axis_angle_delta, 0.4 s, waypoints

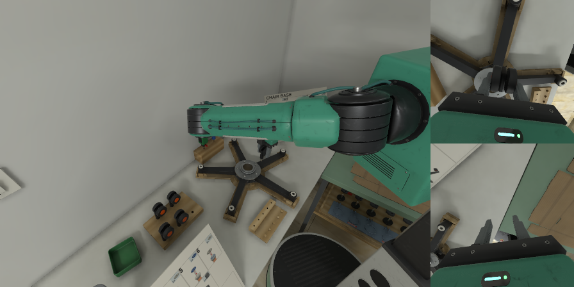R 452 -207 167, 0 0 -100, -45 -89 1, 47. L 479 190 145, -2 3 -100, -95 -31 1, 42. Base. Camera -168 610 852, 74 -19 -65, -30 -95 -5

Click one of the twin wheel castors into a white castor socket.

right position: 0.0 0.0 0.0; rotation: 0.99 0.07 -0.09 0.1
left position: 3.7 -11.7 -0.8; rotation: -0.19 -0.61 -0.77 0.5; gripper: 3.3
base: 0.0 0.0 0.0
